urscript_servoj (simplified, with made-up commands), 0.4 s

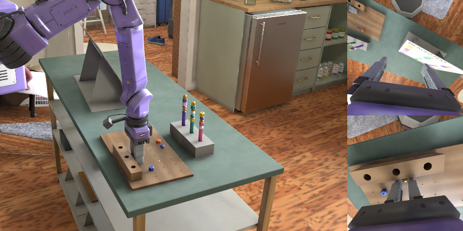R joints 129 19 -9 118 -31 -9 29, 406 -349 25, 0 0 -100, 26 97 0, 20. L joints 148 -1 36 73 9 -94 63, 562 43 402, 0 0 -100, 0 100 0, 94. Torso joints 803. Base. Camera -214 -1241 721, 58 68 -45, 77 -64 4
right: servoj([2.2451, 0.3365, -0.1594, 2.0665, -0.5355, -0.1526, 0.5039])
right: rq_move(201)
left: servoj([2.5754, -0.0121, 0.6222, 1.2689, 0.1620, -1.6485, 1.0993])
left: rq_move(0)
set_torso([0.803])
set_base([0.000, 0.000, 0.0000])

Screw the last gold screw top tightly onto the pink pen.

right: servoj([2.2439, 0.3377, -0.1579, 2.0648, -0.5378, -0.1535, 0.5007])
right: rq_move(233)
left: servoj([2.5751, -0.0126, 0.6222, 1.2691, 0.1627, -1.6497, 1.0999])
